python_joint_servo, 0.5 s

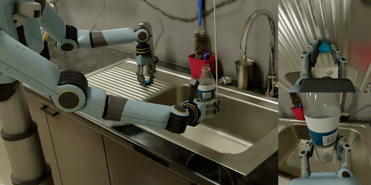R joints 39 -11 30 84 -48 73, 650 70 101, 50 84 -21, 86 -51 0, 49. L joints 10 36 77 35 -90 114, 413 498 10, 0 0 -100, 85 52 0, 30. Torso joints 579. Camera 542 -1125 698, -10 91 -41, 99 5 -11
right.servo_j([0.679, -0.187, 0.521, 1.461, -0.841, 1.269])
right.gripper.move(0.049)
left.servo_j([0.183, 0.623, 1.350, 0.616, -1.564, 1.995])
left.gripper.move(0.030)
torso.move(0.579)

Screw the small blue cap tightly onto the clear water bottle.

right.servo_j([0.675, -0.187, 0.529, 1.458, -0.842, 1.273])
right.gripper.move(0.044)
left.servo_j([0.112, 0.656, 1.516, 0.614, -1.543, 2.132])
left.gripper.move(0.018)
